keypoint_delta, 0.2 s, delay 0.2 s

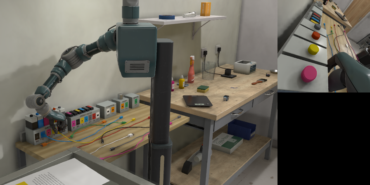R -410 694 1572, 0 100 8, 85 -4 53, 4, tips 13 36 124, 26 53 126, 7 56 126, -10 43 56, -22 42 51. Base. Camera 746, 1 29 96, 100 -2 0

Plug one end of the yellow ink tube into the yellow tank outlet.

R491500506504500503496500498t505524491i495487495m499488494r500500500l501499501 B500500500
